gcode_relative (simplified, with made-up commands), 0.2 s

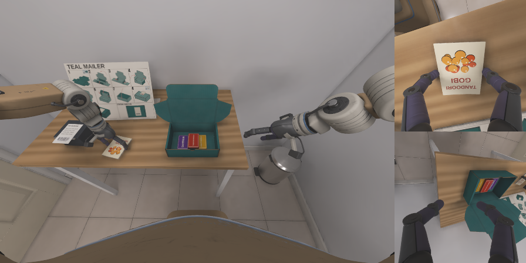R 377 -216 1041, 36 39 -85, -13 92 37, 65, tips 0 -41 146, 0 41 146. L 439 399 878, 0 0 -100, 24 97 0, 85, tips 0 52 146, 0 -50 146. Base. Head 0 52. Camera 93 0 1433, 62 0 -79, 0 -100 0

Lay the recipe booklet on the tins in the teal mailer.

T1 G91 G1 X0.2 Y0.3 Z0.0 A0.0 B0.0 C0.0 S64.9
T2 G91 G1 X0.3 Y0.1 Z20.9 A0.0 B0.0 C0.0 S70.4
